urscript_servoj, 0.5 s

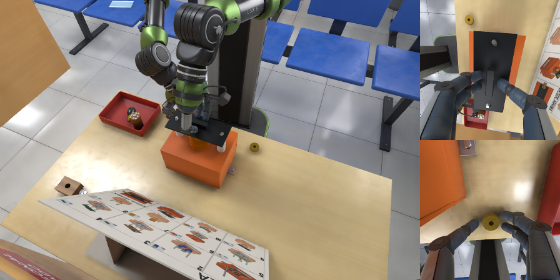R joints -16 -6 78 39 -63 95, 382 -75 18, 0 -5 -100, -8 -100 5, 38, tips 0 -28 145, 12 27 146, -12 27 146. L joints -26 7 93 -12 -67 -161, 510 31 189, -10 3 -99, 98 -14 -10, 24, tips 0 20 145, 12 -21 147, -12 -21 147. Torso joints 805. Base. Camera 888 181 693, -54 -17 -82, -27 96 -2
servoj([-0.2852, -0.1095, 1.3537, 0.6857, -1.0933, 1.6521]) # right
rq_move(178) # right
set_thumb([0.000, -0.028, 0.145]) # right
set_index([0.012, 0.027, 0.146]) # right
set_middle([-0.012, 0.027, 0.146]) # right
servoj([-0.4567, 0.1149, 1.6231, -0.2052, -1.1735, -2.8117]) # left
rq_move(206) # left
set_thumb([0.000, 0.020, 0.145]) # left
set_index([0.012, -0.021, 0.147]) # left
set_middle([-0.012, -0.021, 0.147]) # left
set_torso([0.805])
set_base([0.000, 0.000, 0.0000])

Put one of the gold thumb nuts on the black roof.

servoj([-0.2883, -0.1112, 1.3548, 0.6830, -1.0904, 1.6551]) # right
rq_move(249) # right
set_thumb([0.000, 0.014, 0.123]) # right
set_index([0.012, -0.007, 0.133]) # right
set_middle([-0.012, -0.007, 0.133]) # right
servoj([-0.4358, 0.0348, 1.8144, -0.3971, -1.3620, -2.5017]) # left
rq_move(176) # left
set_thumb([0.000, 0.029, 0.146]) # left
set_index([0.012, -0.027, 0.147]) # left
set_middle([-0.012, -0.027, 0.147]) # left
set_base([0.000, 0.000, 0.0002])
